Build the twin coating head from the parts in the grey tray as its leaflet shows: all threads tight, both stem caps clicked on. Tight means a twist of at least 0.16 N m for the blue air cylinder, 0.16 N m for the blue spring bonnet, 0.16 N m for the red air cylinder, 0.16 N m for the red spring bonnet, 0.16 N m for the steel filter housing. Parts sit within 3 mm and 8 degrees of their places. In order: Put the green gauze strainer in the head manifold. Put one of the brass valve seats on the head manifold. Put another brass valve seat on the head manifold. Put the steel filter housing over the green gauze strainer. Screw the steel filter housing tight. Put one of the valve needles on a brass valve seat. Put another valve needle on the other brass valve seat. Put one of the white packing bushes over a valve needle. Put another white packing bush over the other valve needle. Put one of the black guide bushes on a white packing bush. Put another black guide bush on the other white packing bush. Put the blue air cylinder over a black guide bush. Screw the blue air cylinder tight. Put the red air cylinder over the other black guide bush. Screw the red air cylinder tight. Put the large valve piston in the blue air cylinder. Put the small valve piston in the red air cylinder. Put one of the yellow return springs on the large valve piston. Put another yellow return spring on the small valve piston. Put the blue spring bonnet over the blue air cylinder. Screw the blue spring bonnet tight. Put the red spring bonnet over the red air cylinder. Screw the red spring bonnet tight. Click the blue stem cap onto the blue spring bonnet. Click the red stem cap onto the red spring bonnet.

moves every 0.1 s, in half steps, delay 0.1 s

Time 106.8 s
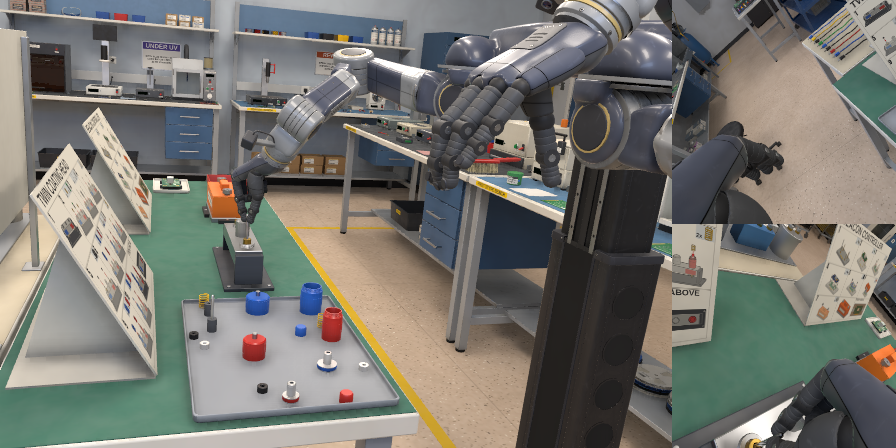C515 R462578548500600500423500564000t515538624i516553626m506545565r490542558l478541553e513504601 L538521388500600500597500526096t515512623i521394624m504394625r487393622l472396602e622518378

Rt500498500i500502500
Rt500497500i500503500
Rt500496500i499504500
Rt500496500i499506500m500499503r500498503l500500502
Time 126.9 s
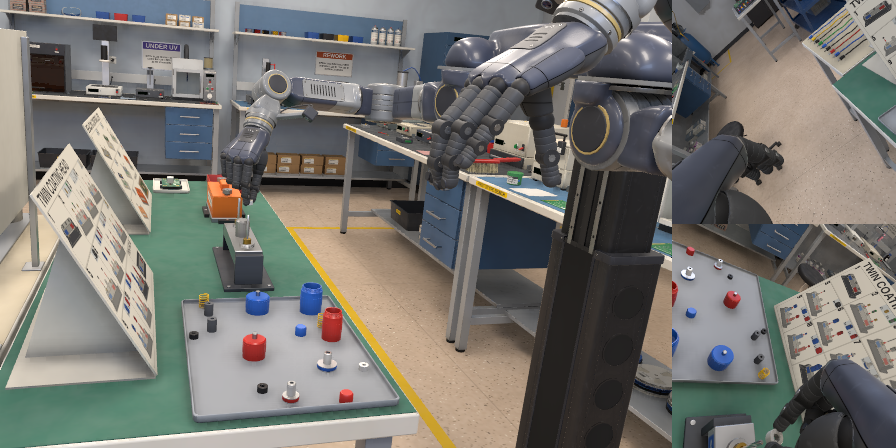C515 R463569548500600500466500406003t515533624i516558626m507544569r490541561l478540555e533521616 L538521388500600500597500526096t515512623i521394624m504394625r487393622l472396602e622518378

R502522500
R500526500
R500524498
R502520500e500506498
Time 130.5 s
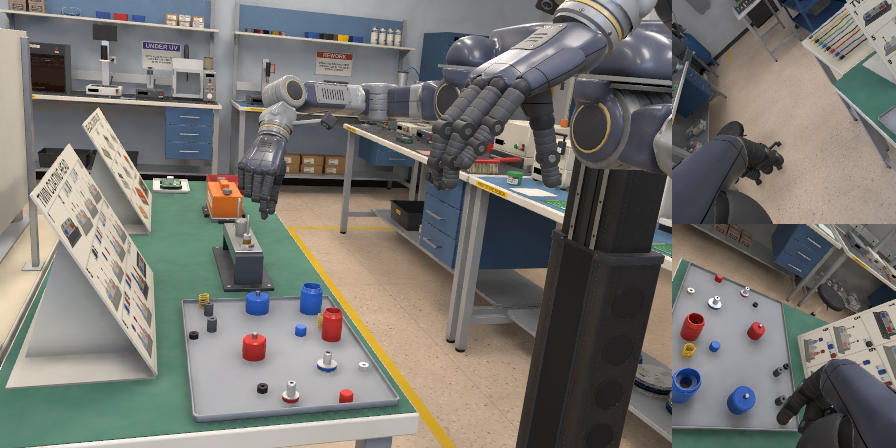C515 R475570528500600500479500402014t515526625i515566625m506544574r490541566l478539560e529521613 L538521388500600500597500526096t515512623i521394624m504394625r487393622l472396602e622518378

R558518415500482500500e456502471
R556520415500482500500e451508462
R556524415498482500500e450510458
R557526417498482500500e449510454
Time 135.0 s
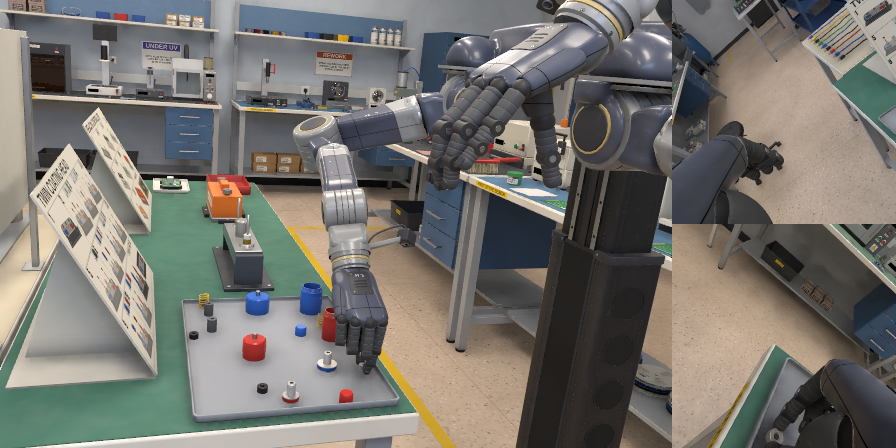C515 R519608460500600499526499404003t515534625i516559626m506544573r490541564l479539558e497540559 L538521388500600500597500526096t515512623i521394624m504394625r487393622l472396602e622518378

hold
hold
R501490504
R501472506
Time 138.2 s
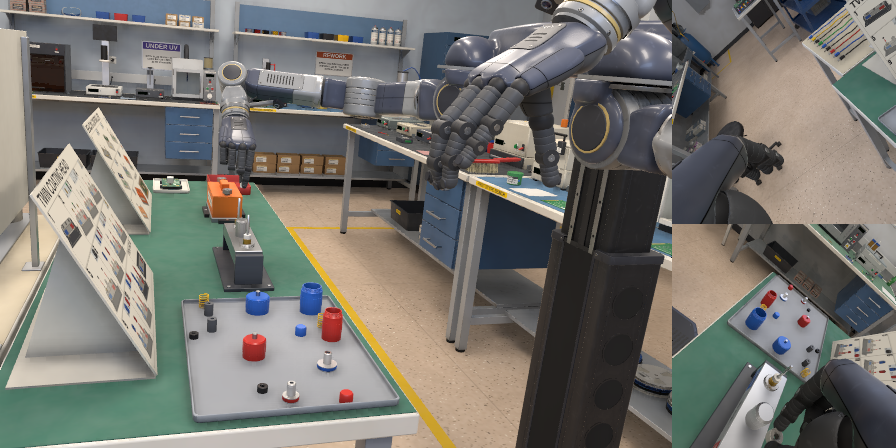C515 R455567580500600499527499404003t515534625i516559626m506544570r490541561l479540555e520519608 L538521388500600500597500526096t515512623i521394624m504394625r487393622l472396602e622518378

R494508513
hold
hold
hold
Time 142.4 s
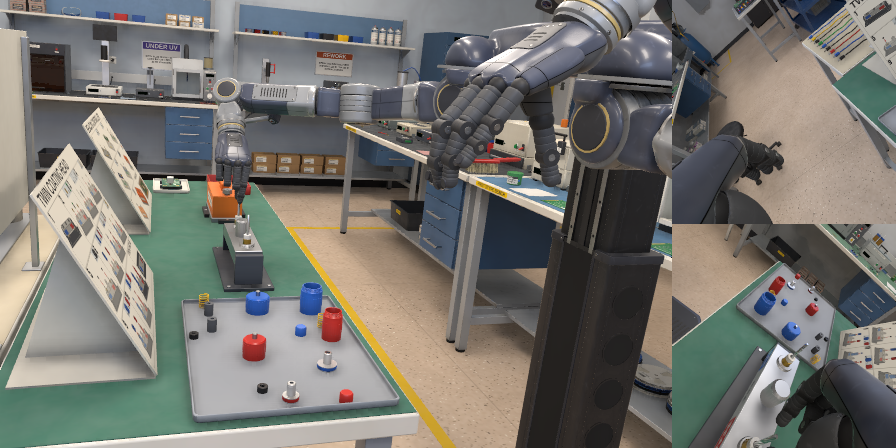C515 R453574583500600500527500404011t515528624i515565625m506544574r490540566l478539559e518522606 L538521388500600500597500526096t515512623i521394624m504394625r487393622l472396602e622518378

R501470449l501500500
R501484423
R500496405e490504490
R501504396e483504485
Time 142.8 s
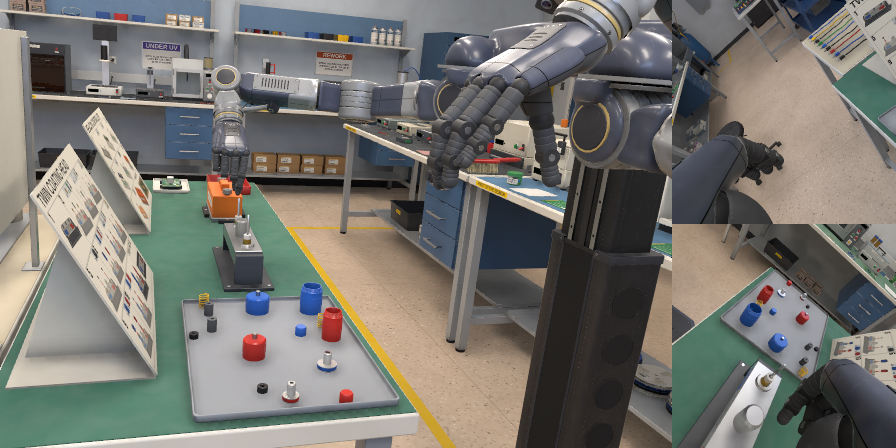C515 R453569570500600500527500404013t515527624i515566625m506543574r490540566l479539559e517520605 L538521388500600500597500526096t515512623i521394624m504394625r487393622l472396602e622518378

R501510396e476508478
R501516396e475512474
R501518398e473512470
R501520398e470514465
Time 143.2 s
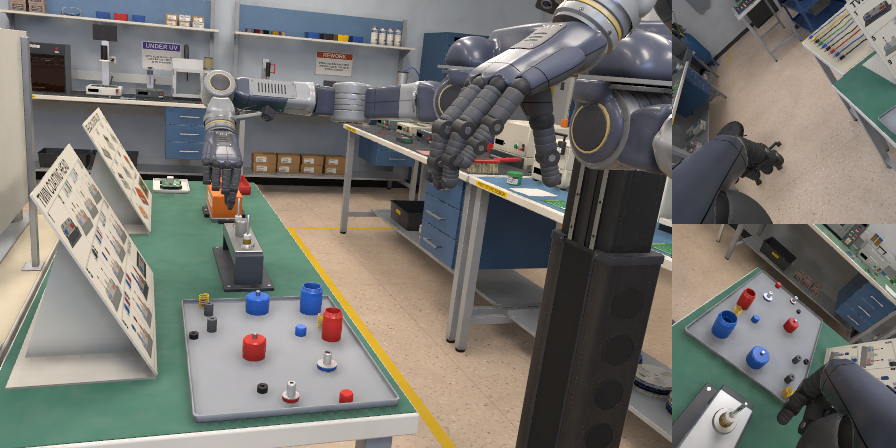C515 R453572547500600500527500404013t515527624i515566625m506543574r490540566l479539559e513522601 L538521388500600500597500526096t515512623i521394624m504394625r487393622l472396602e622518378

R501522398e469518459
R501526400e468518455
R501528400e467514451
R502530402e467512447
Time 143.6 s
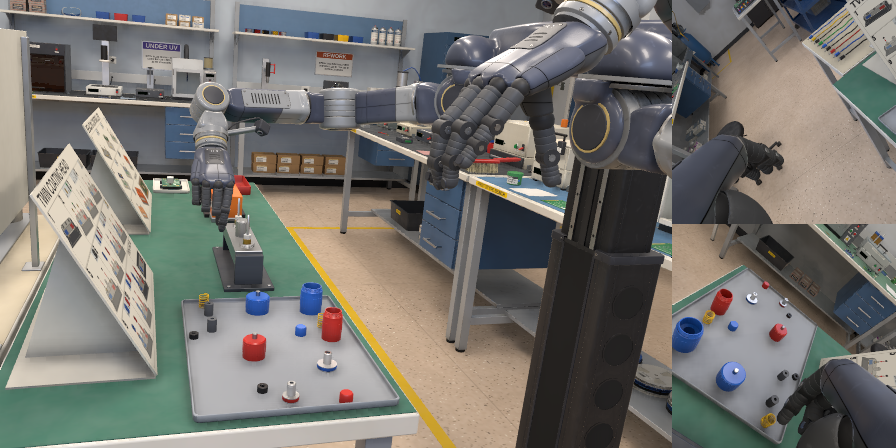C515 R452577525500600500527500404013t515527624i515566625m506543574r490540566l479539559e506525593 L538521388500600500597500526096t515512623i521394624m504394625r487393622l472396602e622518378

R500530403e468514441
R500534403e471518436
R500538405e472518432
R500542407e475518427
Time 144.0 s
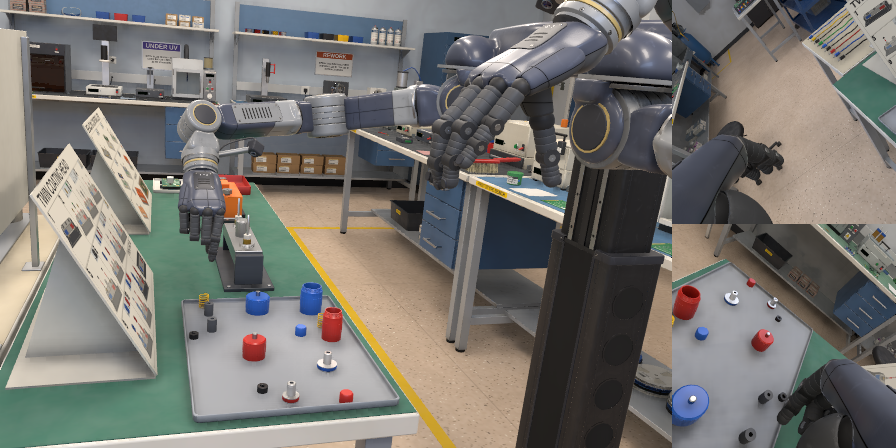C515 R452585503500600500527500404013t515527624i515566625m506543574r490540566l479539559e499528580 L538521388500600500597500526096t515512623i521394624m504394625r487393622l472396602e622518378

R501542409
R500546415
R499550425
R502544443
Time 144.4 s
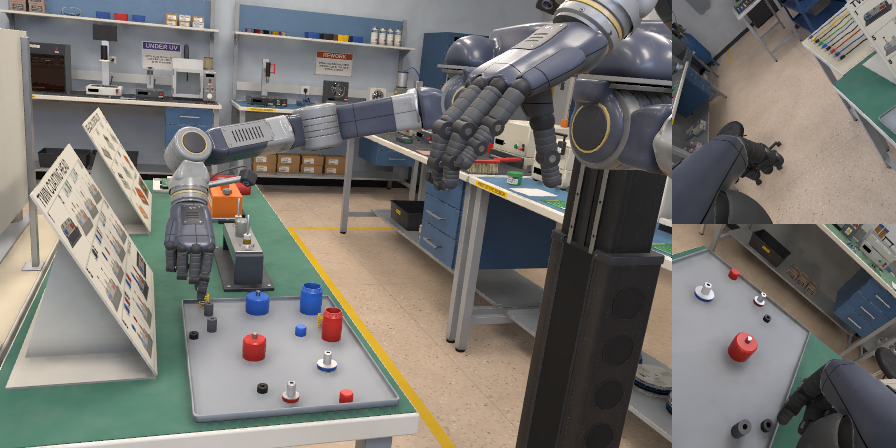C515 R452595483500600500527500404013t515527624i515566625m506543574r490540566l479539559e495532563 L538521388500600500597500526096t515512623i521394624m504394625r487393622l472396602e622518378

R502532465
R502518486
hold
hold
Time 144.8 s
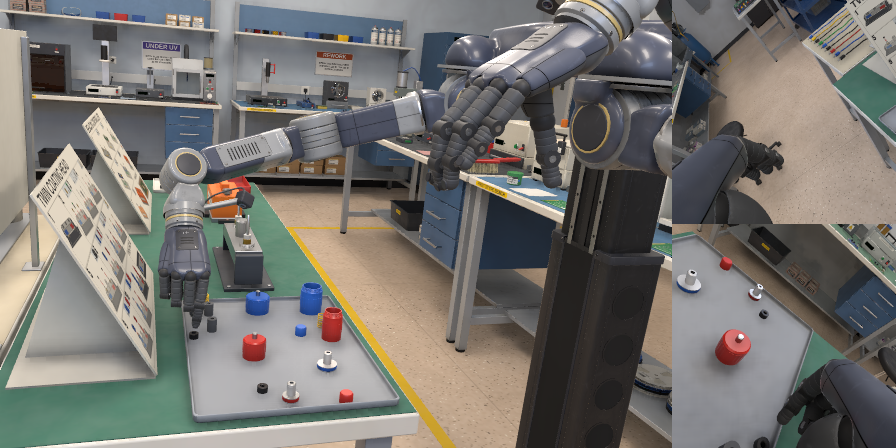C515 R452601476500600500527500404013t515527624i515566625m506543574r490540566l479539559e495536554 L538521388500600500597500526096t515512623i521394624m504394625r487393622l472396602e622518378

hold
hold
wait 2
R501498504
hold
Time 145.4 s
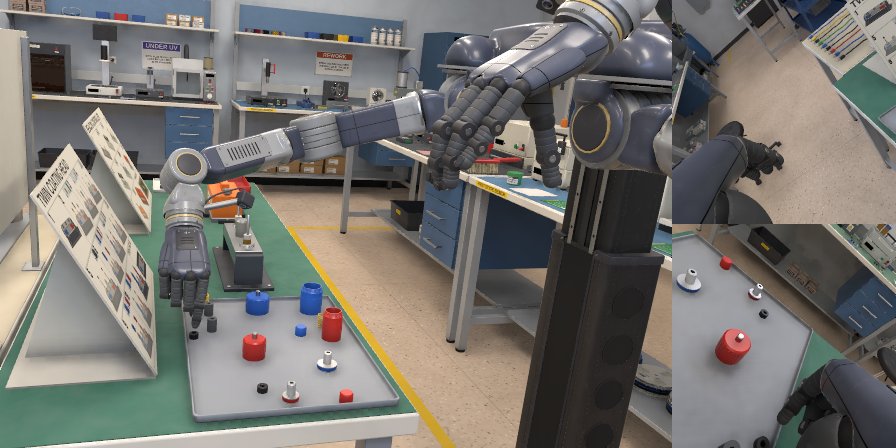C515 R452601476500600500527500404013t515527624i515566625m506543574r490540566l479539559e495536554 L538521388500600500597500526096t515512623i521394624m504394625r487393622l472396602e622518378

hold
hold
R503506504
R501516504
R501526504e500506490
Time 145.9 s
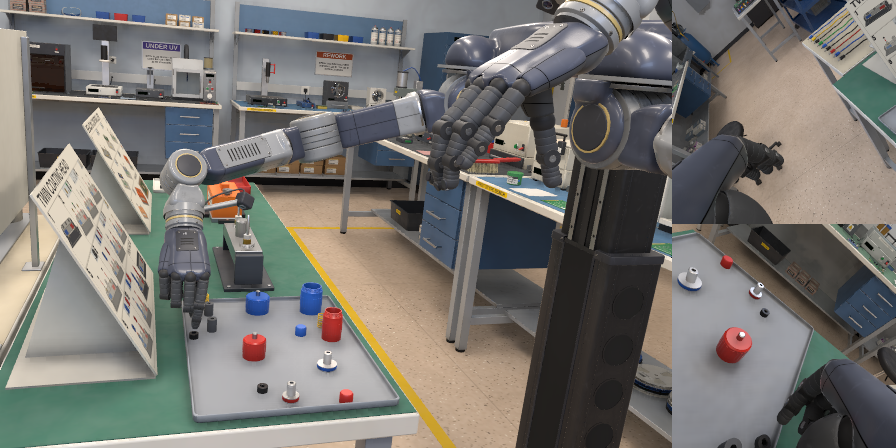C515 R452602477500600500527500404013t515527624i515566625m506543574r490540566l479539559e495537554 L538521388500600500597500526096t515512623i521394624m504394625r487393622l472396602e622518378

R503528504
R501522504
R502514502
R502506502
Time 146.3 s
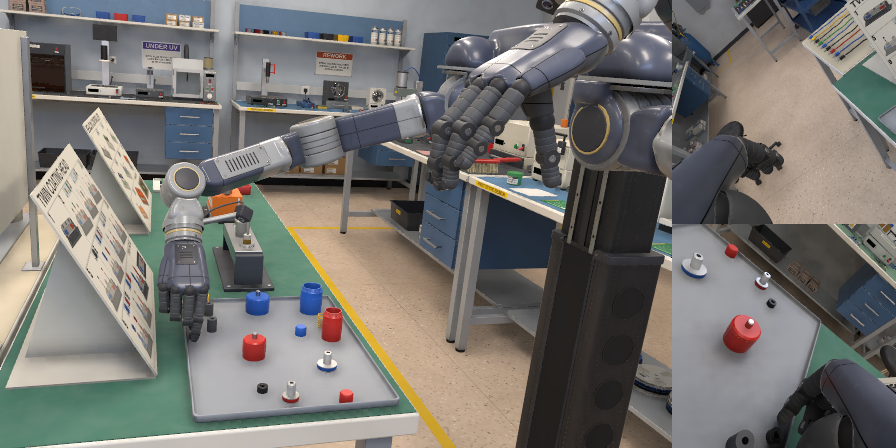C515 R451608477500600500527500404013t515527624i515566625m506543574r490540566l479539559e495539553 L538521388500600500597500526096t515512623i521394624m504394625r487393622l472396602e622518378

hold
hold
Rt500504500i500498500
Rt500505500i500497500
Rt500505500
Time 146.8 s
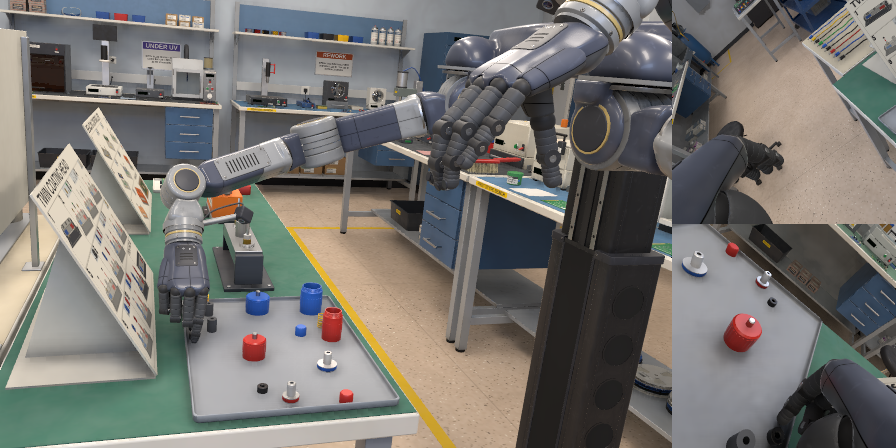C515 R451608477500600500527500404012t515527625i515565625m506543574r490540566l479539559e496539552 L538521388500600500597500526096t515512623i521394624m504394625r487393622l472396602e622518378

Rt500506500i500497501
Rt500506500i500497501
Rt500506499i501495500
Rt500506500i501493500
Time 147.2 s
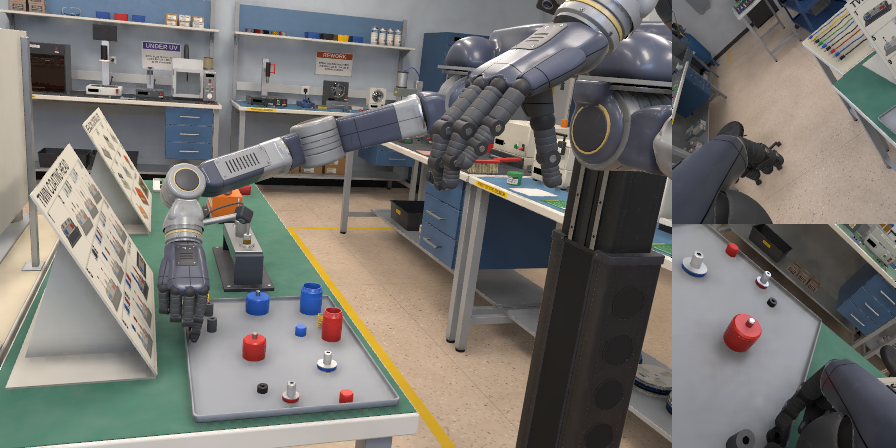C515 R451608477500600500527500404004t515534625i515562626m506543574r490540566l479539559e496539552 L538521388500600500597500526096t515512623i521394624m504394625r487393622l472396602e622518378

Rt500501499i500497499
Rt500504498i500495498m500500499r500500499l500500499
Rm500500497r500500497l500500498
Rt500506499i501494499l500500497
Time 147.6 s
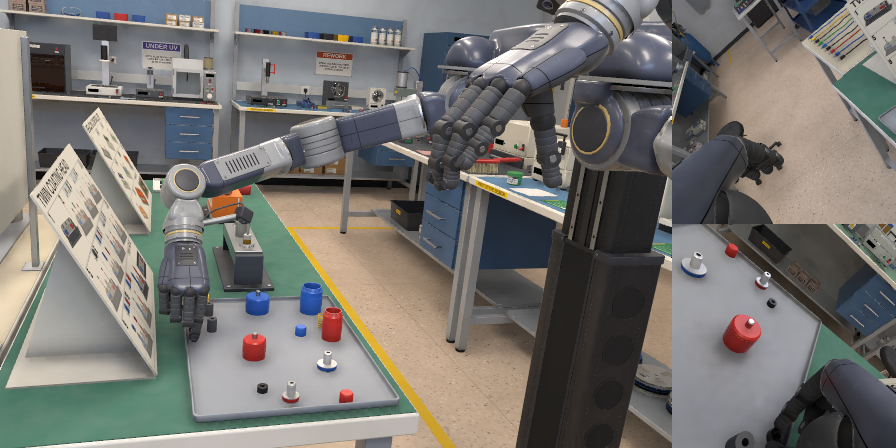C515 R451608477500600499527500404003t515534624i516560626m506543573r490540565l479539559e496539552 L538521388500600500597500526096t515512623i521394624m504394625r487393622l472396602e622518378

Rm500500497r500500497
hold
hold
R503492504
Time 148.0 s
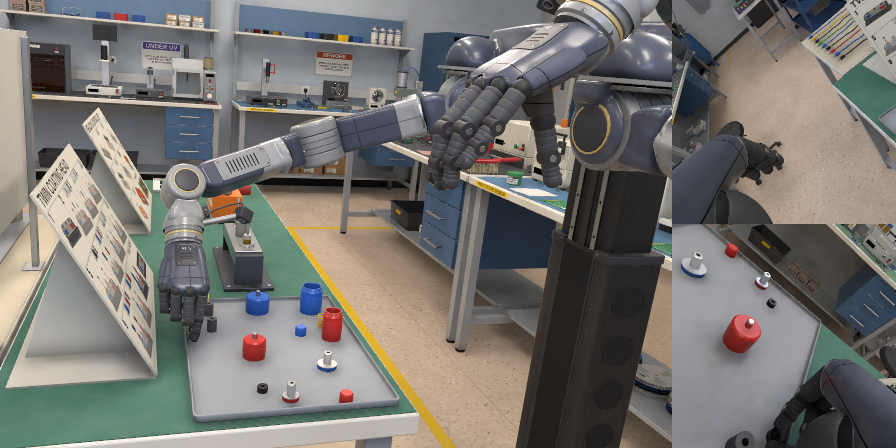C515 R451608477500600499527499404002t515535625i516560626m506543570r490540562l479539556e496539552 L538521388500600500597500526096t515512623i521394624m504394625r487393622l472396602e622518378

R503476506
R502450512
R506428523
R509420543e495460554
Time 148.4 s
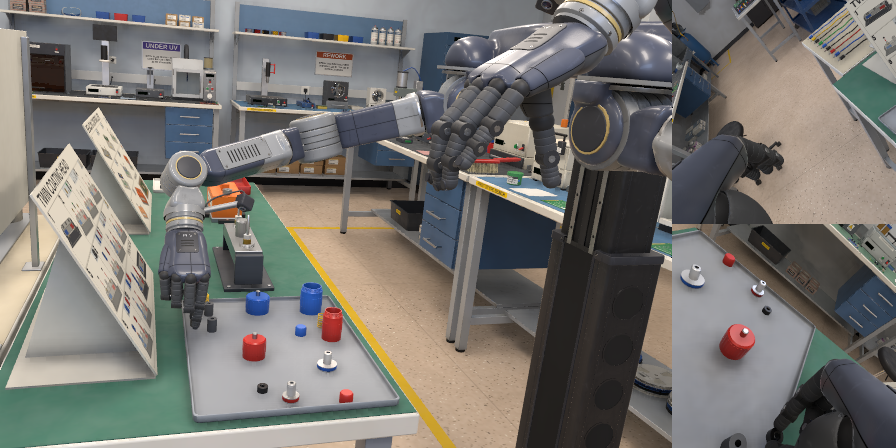C515 R451601478500600500527500404002t515535625i516560626m506543570r490540562l479539556e495537555 L538521388500600500597500526096t515512623i521394624m504394625r487393622l472396602e622518378

R510420559
R513428573
R514436581
R515444587e520474572
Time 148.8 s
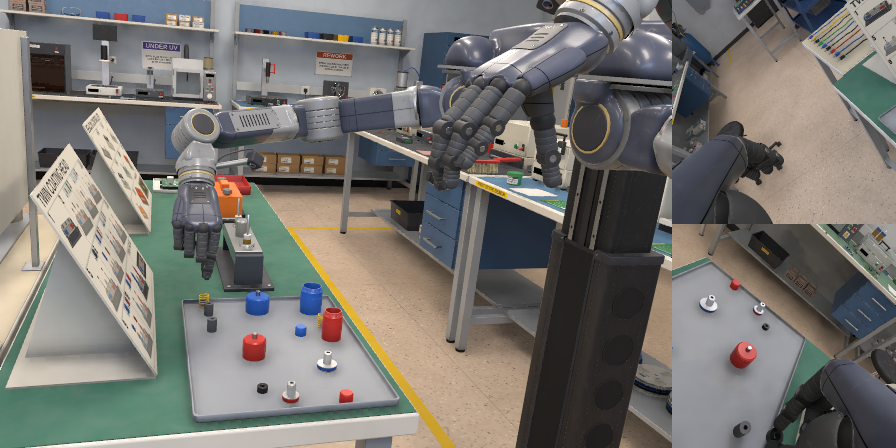C515 R454584491499600500527500404002t515535625i516560626m506543570r490540562l479539556e496529570 L538521388500600500597500526096t515512623i521394624m504394625r487393622l472396602e622518378

R515450589e524476567
R518458592e530482566
R518462594e535484565
R517466597e536488559
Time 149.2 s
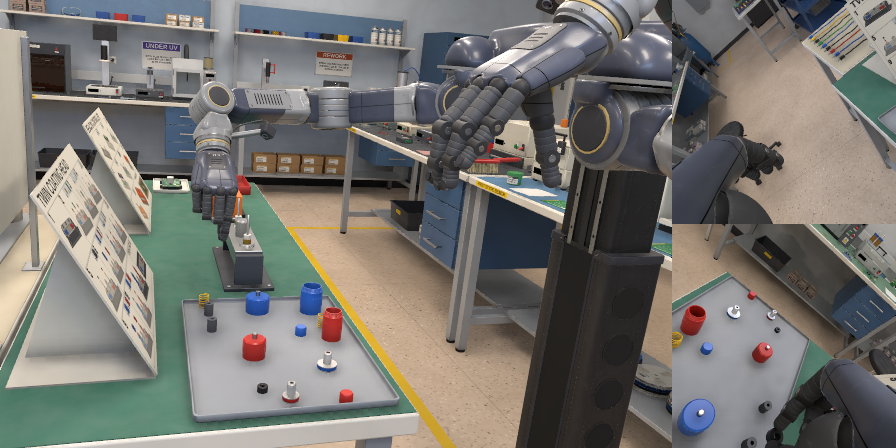C515 R457574511499600500527500404002t515535625i516560626m506543570r490540562l479539556e502524586 L538521388500600500597500526096t515512623i521394624m504394625r487393622l472396602e622518378

R517470597e540488556
R517476599e541490552
R517480597e543492547
R516488591e539494540
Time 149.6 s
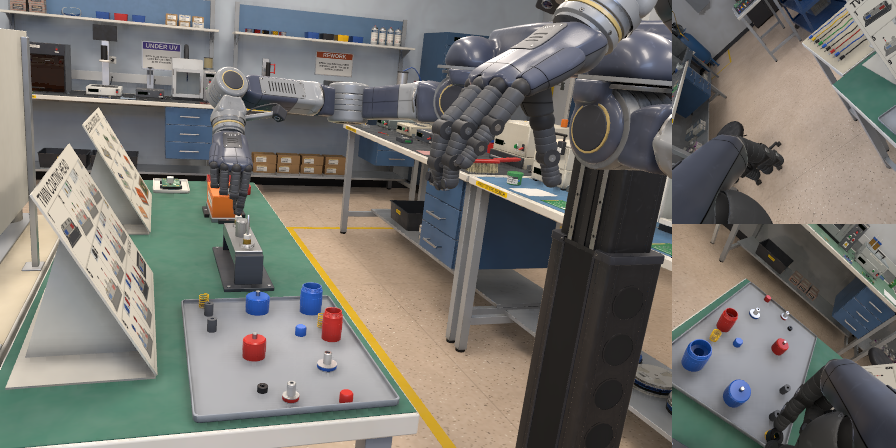C515 R460568532499600499527500404002t515535625i516560626m506543570r490540562l479539556e511522599 L538521388500600500597500526096t515512623i521394624m504394625r487393622l472396602e622518378

R516496580
R512502559
R508508535
hold
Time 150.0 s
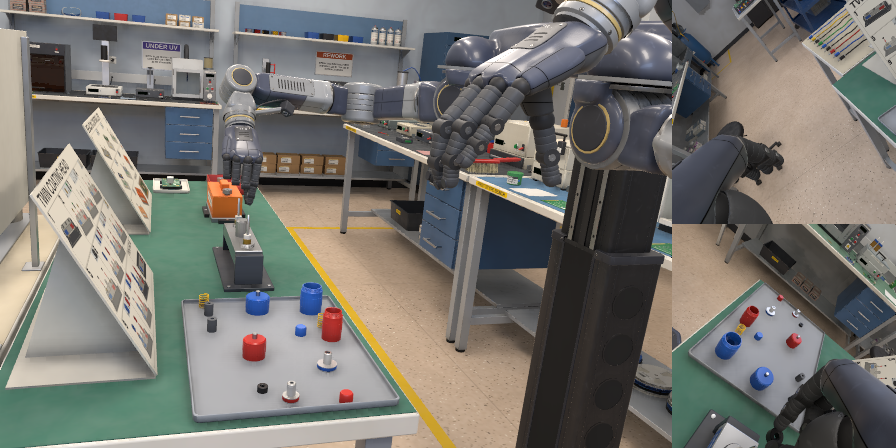C515 R463568547500600499527499404002t515535625i516560626m506543570r490540562l479539556e519522607 L538521388500600500597500526096t515512623i521394624m504394625r487393622l472396602e622518378

R503500504
Rt502506498m500500499r500501499l500501499
hold
hold
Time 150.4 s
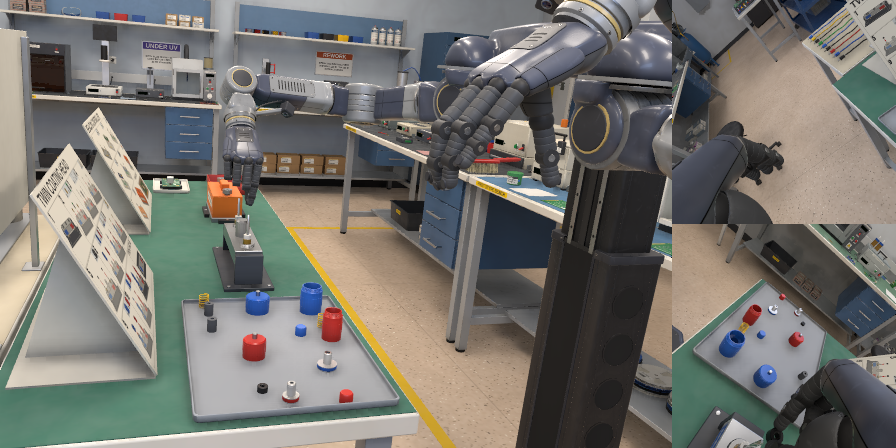C515 R463568548500600500527500404002t516535625i516560626m506543569r490541561l478540556e520522607 L538521388500600500597500526096t515512623i521394624m504394625r487393622l472396602e622518378

Rt500505499
R502500500
hold
hold
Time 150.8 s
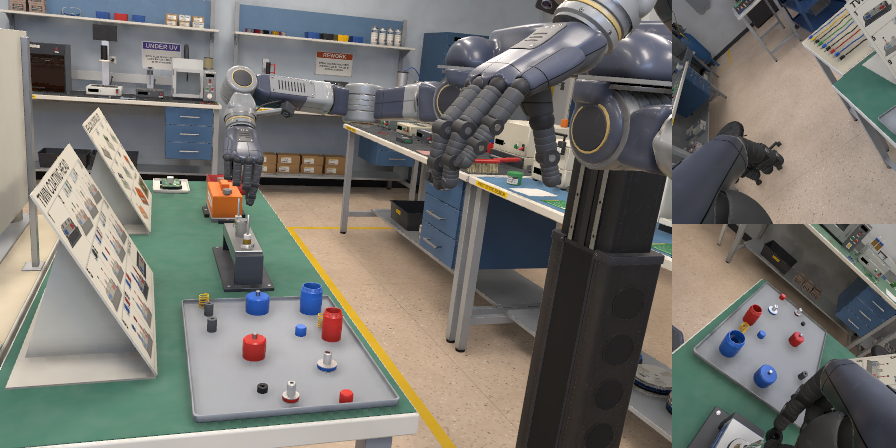C515 R463568548500600500527500404002t516535625i516560626m506543569r490541561l478540555e520522607 L538521388500600500597500526096t515512623i521394624m504394625r487393622l472396602e622518378

R502500500
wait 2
R502508500
R502518500
R500526500
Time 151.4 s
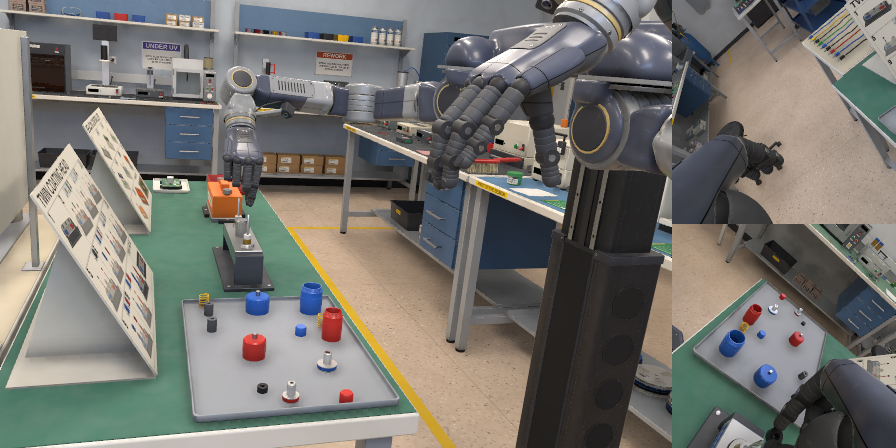C515 R463569548500600500527500404002t516535625i516560626m506543569r490541561l478540555e520523607 L538521388500600500597500526096t515512623i521394624m504394625r487393622l472396602e622518378

R500528500
R502526500
R502528502e500508498
R500534502e499512496
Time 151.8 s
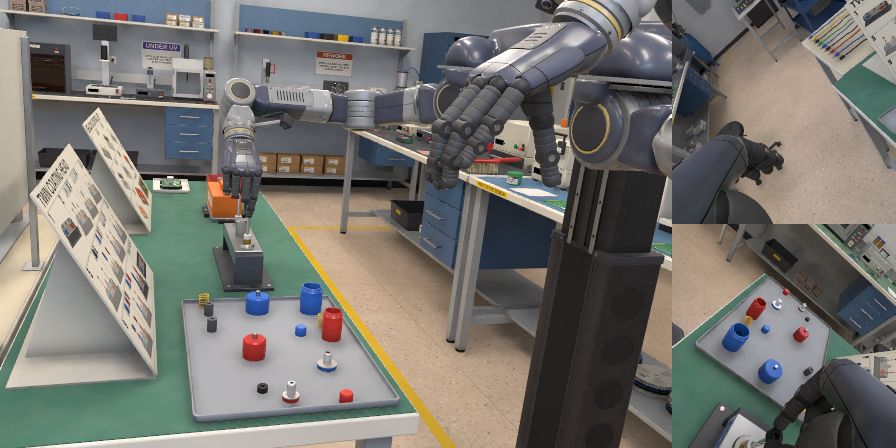C515 R463575548500600500527500404002t516535625i516560626m506543569r490541561l478540555e520526607 L538521388500600500597500526096t515512623i521394624m504394625r487393622l472396602e622518378

R500540502e501518496
R502532500e499514496
R502520502
hold
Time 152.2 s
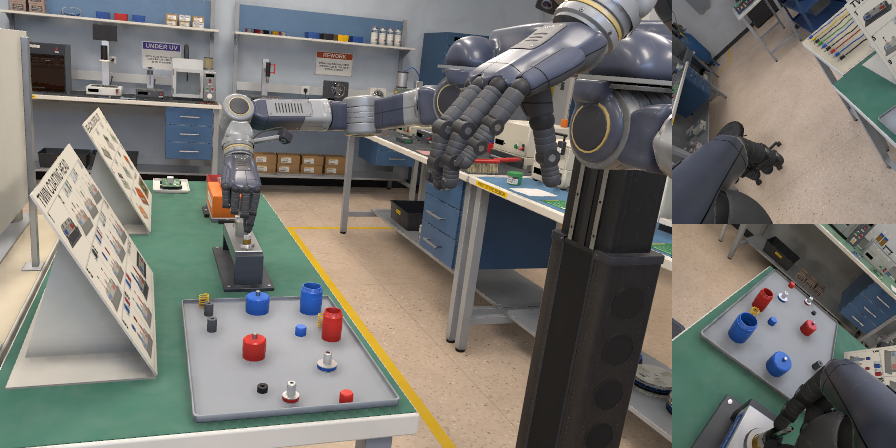C515 R463583548500600500527500404002t516535625i516560626m506543569r490541561l478540555e520529606 L538521388500600500597500526096t515512623i521394624m504394625r487393622l472396602e622518378

R502502500
Rt499505498
hold
hold
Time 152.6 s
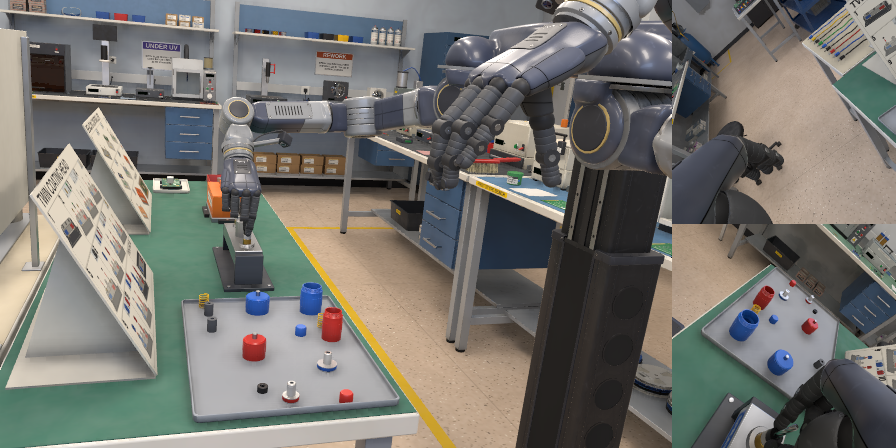C515 R463584548500600500527500404002t516535625i516560626m506543569r490541561l478540555e520530606 L538521388500600500597500526096t515512623i521394624m504394625r487393622l472396602e622518378

hold
Rt500504500i501496499
Rt500501500i500499500
Rt500499500i500501500
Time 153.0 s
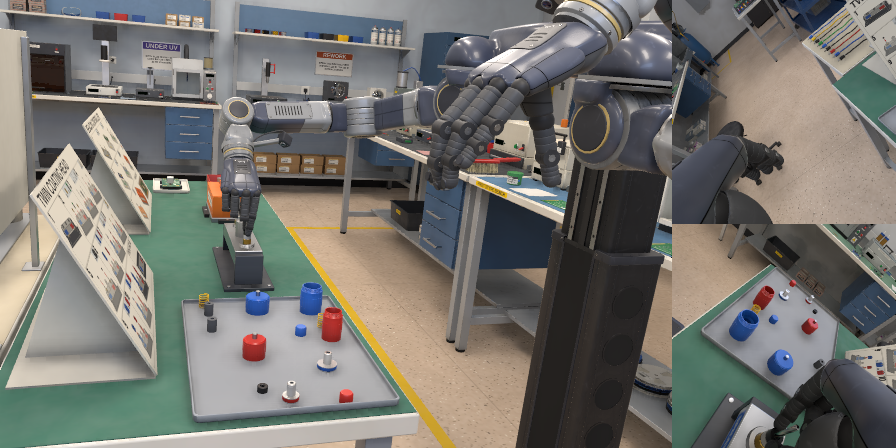C515 R463584548500600500527500404003t515534624i516560626m506543569r490541561l478540555e520530606 L538521388500600500597500526096t515512623i521394624m504394625r487393622l472396602e622518378

Rt500498500i499502500
Rt500497500i499503500
Rt500496500i499504500
Rt500498500i500504500m500500501r500500501l500500501
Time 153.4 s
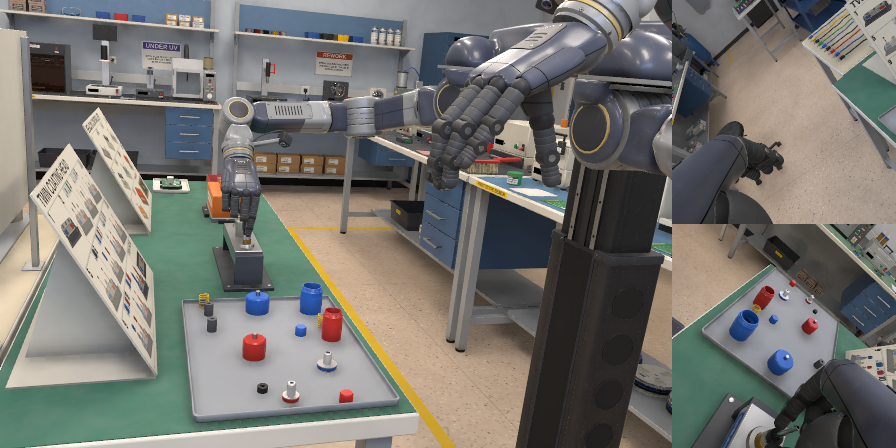C515 R463584548500600500527500404006t515532625i515561626m506543569r490541561l478540555e520530606 L538521388500600500597500526096t515512623i521394624m504394625r487393622l472396602e622518378

R502498502i500502499m500500502r500500502l500500502
Rm500500502r500499503
Rm500500502r500499503l500500502
R502496500m500500502r500500502
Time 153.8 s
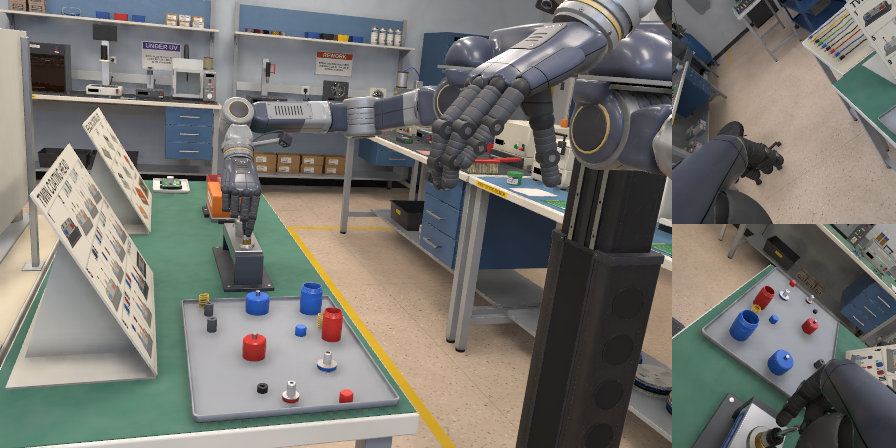C515 R463584548500600500527500404009t515530625i515564625m507543571r490540564l478540557e520530606 L538521388500600500597500526096t515512623i521394624m504394625r487393622l472396602e622518378

R502486500m500500502r500500502
R502472500i500499500m500500502
R502454502500502500500i500499500l501499501
R502442500500504500500t500497500i500502500
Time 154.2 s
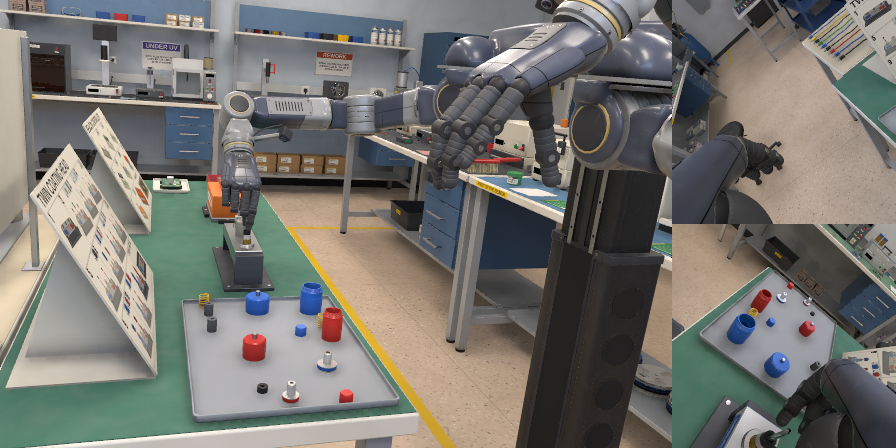C515 R463580548500600500527500404009t515530625i515564625m507543574r490540566l478540558e520529606 L538521388500600500597500526096t515512623i521394624m504394625r487393622l472396602e622518378

R504446487500508500500e499474504
R509458470500514500500e499474504
R514474441500522500500l500500501e500488502
R518488416500530500500e495496497
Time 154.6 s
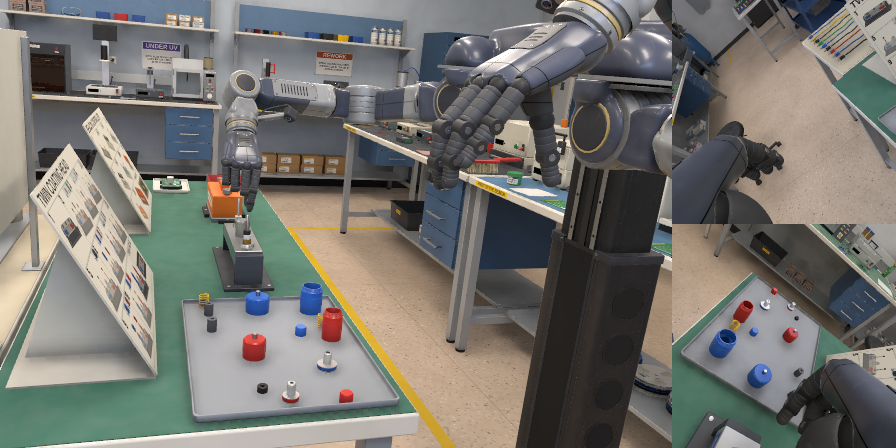C515 R464569543500600500519500402013t515527625i515566625m507543574r490540566l479539559e520523607 L538521388500600500597500526096t515512623i521394624m504394625r487393622l472396602e622518378

R520498403500534500500e491496493
R520506403500536500500e484492489
R521510407500536500500e482490487
R519512411498538500500e477482482
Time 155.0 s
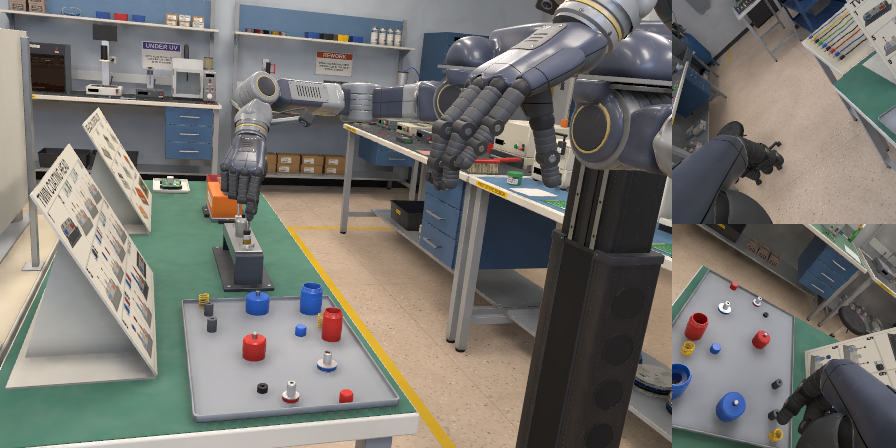C515 R467570523500600501493501400013t515527625i515566625m507543574r490540566l479539560e518522606 L538521388500600500597500526096t515512623i521394624m504394625r487393622l472396602e622518378

R518514414498538502500
R518516416500536502500
R516518418500536500500
R517520420500538500500e452470445
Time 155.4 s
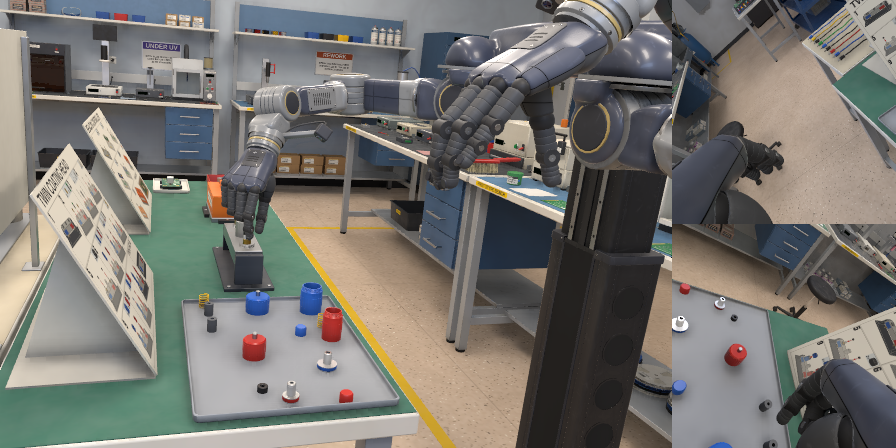C515 R471573504500600501466501406013t515527625i515566625m507543574r490540566l479539560e511517600 L538521388500600500597500526096t515512623i521394624m504394625r487393622l472396602e622518378

R517520420498538502500e452472435 Le500500500
R517520420498536502500e453488427 Le500498500
R517522422498538500500
R517524422498538500500
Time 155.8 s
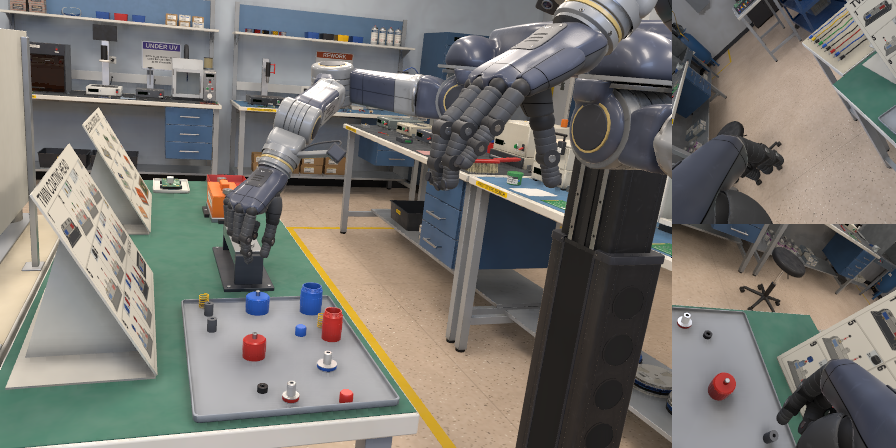C515 R474578486500600500442501418013t515527625i515566625m507543574r490540566l479539560e501512586 L538521388500600500597500526096t515512623i521394624m504394625r487393622l472396602e622518378

R517526420500538502500
R517528420500538502500e469532390
R516530418498538500500e478532386
R518534418500536500500e488532382
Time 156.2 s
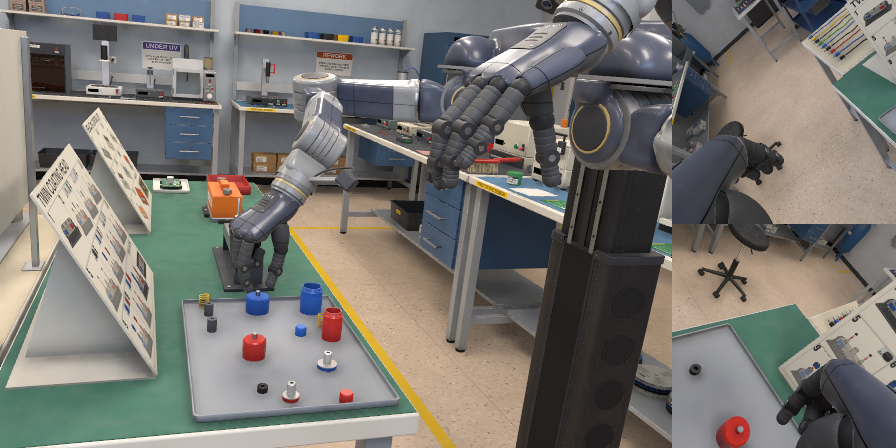C515 R478584468500600500422500438013t515527625i515566625m507543574r490540566l479539560e493518565 L538521388500600500597500526096t515512623i521394624m504394625r487393622l472396602e622518378

R520540415500536500500e499536376
R518544414498536502500e511536376
R517550420498534502500e521536387
R514550431500528500500e529534398
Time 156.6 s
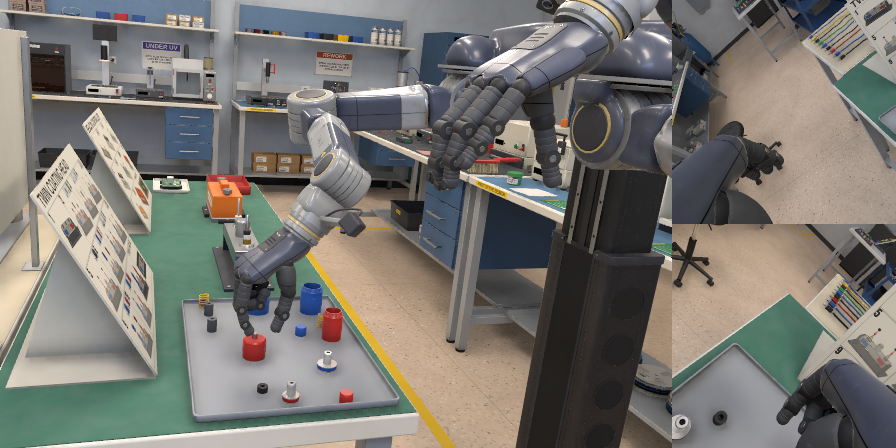C515 R481593449500600500408500461013t515527625i515566625m507543574r490540566l479539560e493525539 L538521387500600500597500526096t515512623i521394624m504394625r487393622l472396602e622518378

R510540454500518500500e525526431
R506526477498510502500
R503510491
R502502500500502500500
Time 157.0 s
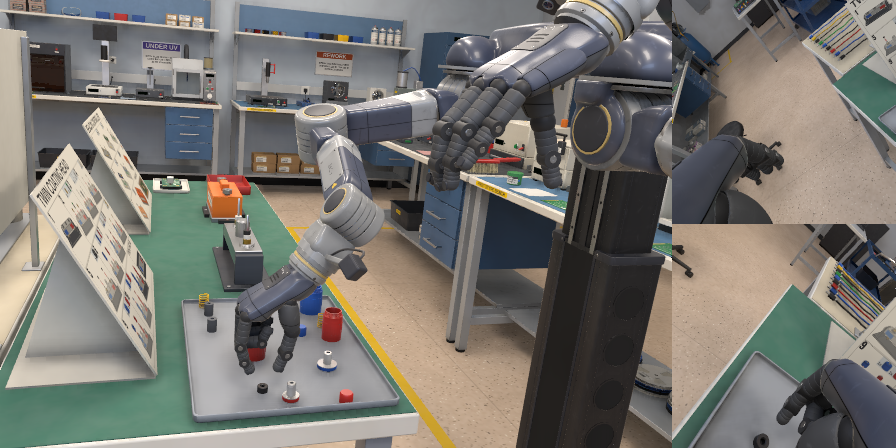C515 R483601439500600500404500473013t515527625i515566625m507543574r490540566l479539560e498531524 L538521387500600500597500526096t515512623i521394624m504394625r487393622l472396602e622518378

hold
hold
R501506504
R501516504
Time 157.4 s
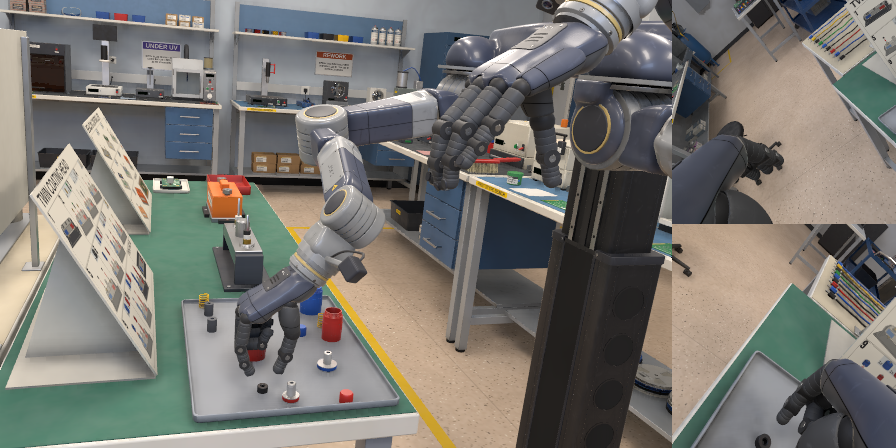C515 R483602439500600500404500473013t515527625i515566625m507543574r490540566l479539560e498531523 L538521388500600500597500526096t515512623i521394624m504394625r487393622l472396602e622518378

R501524504
R500526502
R501522504
R503514504
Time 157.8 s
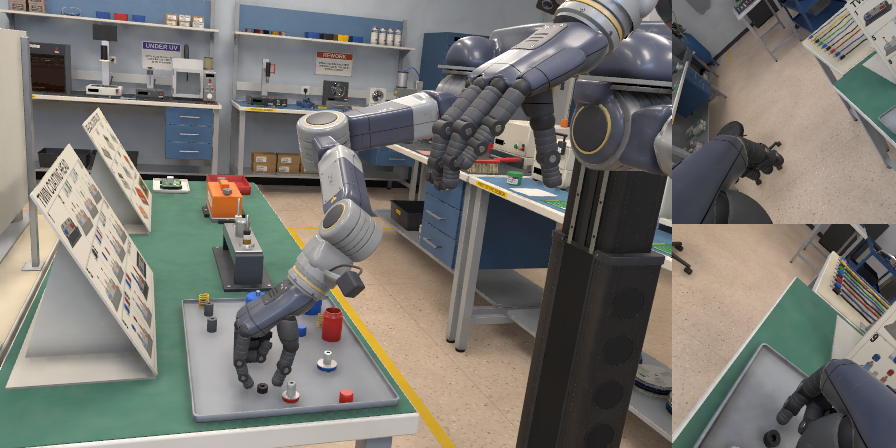C515 R483607439500600500404500473013t515527625i515566625m507543574r490540566l479539560e499534522 L538521388500600500597500526096t515512623i521394624m504394625r487393622l472396602e622518378

R502506502
hold
hold
Rt501506499i500496500
Rt500506500
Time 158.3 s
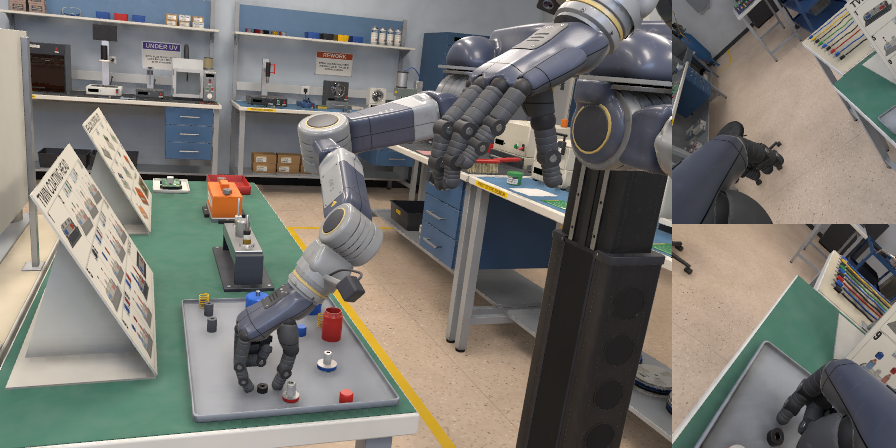C515 R483608439500600500404500473013t515527625i515566625m507543574r490540566l479539560e499535522 L538521388500600500597500526096t515512623i521394624m504394625r487393622l472396602e622518378

Rt500506500i500495500
Rt500504500i501494500
Rt500505500i501494500
Rt500505500i501493500
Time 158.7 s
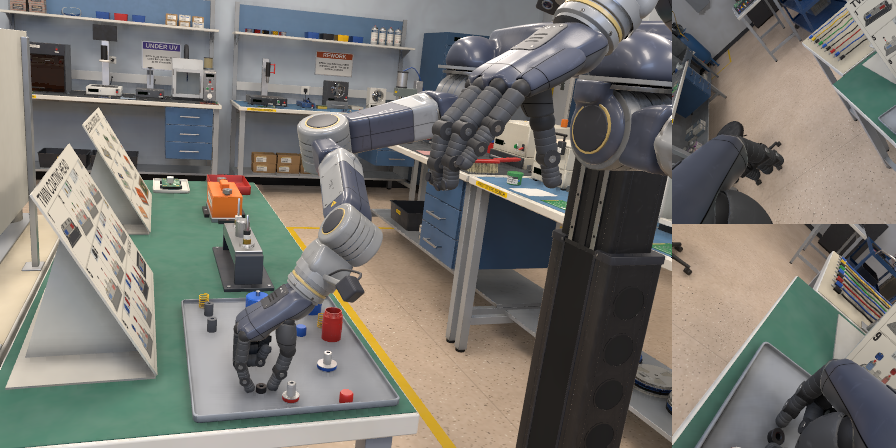C515 R483608439500600500404500474005t515533625i515563626m507543574r490540566l479539560e499535522 L538521388500600500597500526096t515512623i521394624m504394625r487393622l472396602e622518378

Rt500501499i500496499
Rt501503498i501494498m500500499r500500498l500500498
Rm500500497r500500497
Rt500507499i501493499l500500497
